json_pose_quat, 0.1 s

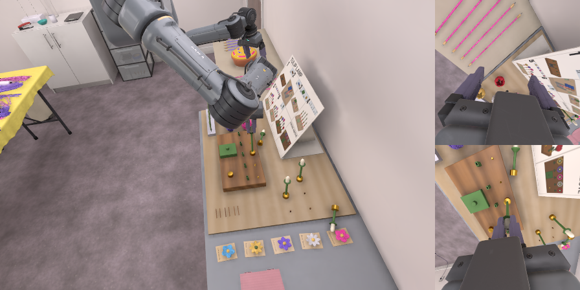R 319 -163 197, 0 0 -100, 99 -15 0, 13. L 423 280 262, 17 1 -99, 61 -78 10, 94. Base. Camera 214 -925 928, -4 69 -72, 99 -8 -13
{"right": {"position": [0.319, -0.163, 0.197], "rotation": [0.000, -0.759, -0.652, 0.000], "gripper": 0.013}, "left": {"position": [0.423, 0.280, 0.262], "rotation": [0.023, 0.941, 0.329, 0.083], "gripper": 0.094}, "base": [0.000, 0.000, 0.000]}

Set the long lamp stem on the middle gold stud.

{"right": {"position": [0.319, -0.163, 0.196], "rotation": [0.000, -0.896, -0.445, 0.000], "gripper": 0.000}, "left": {"position": [0.423, 0.281, 0.263]}}
